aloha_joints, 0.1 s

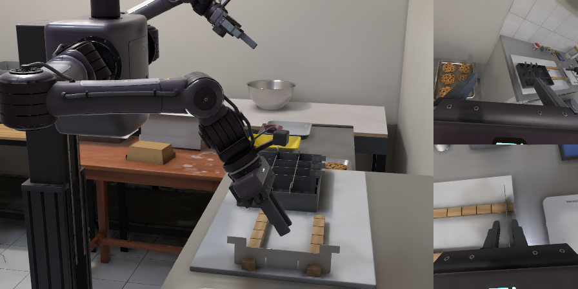R joints 123 88 -123 113 -59 -14 -67, 518 -418 99, 55 -2 -83, -4 -100 0, 22. L joints 91 130 -63 113 -61 50 -86, 339 481 324, 73 -47 -50, -31 -87 38, 110. Torso joints 746. Base. Camera 561 -1433 554, -15 95 -29, 99 16 0
[1.585, 2.273, -1.093, 1.968, -1.073, 0.874, -1.506, 1.00, 2.143, 1.545, -2.145, 1.964, -1.026, -0.237, -1.178, 0.20, 0.746, 0.000, 0.000, 0.000]

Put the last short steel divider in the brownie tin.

[1.585, 2.273, -1.093, 1.968, -1.073, 0.873, -1.506, 1.00, 2.117, 1.545, -2.158, 1.955, -0.987, -0.248, -1.195, 0.20, 0.746, 0.000, 0.000, 0.000]
